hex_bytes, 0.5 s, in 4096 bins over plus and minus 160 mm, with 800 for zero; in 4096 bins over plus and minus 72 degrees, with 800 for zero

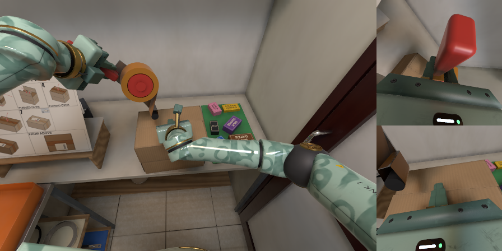R -67 464 428, -22 47 86, 97 -2 26, 0. L -224 243 419, 14 61 78, 68 -63 37, 22. Base. Head 5 49. Camera 672, 0 75 66, 100 0 0

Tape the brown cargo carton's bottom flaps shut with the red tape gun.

800800800800800800FFF64FB717DD7FF80EA6CFFF800800800800800
